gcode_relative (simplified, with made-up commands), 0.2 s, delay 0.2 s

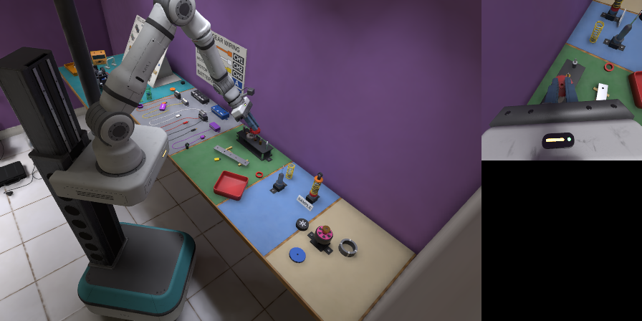R 502 334 121, 66 -11 -74, -17 -99 0, 12. Base. Camera 527 -692 853, -5 74 -67, 99 13 7

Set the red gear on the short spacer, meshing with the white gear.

G91 G1 X3.0 Y0.1 Z-3.6 A-0.2 B-0.1 C0.0 S8.1
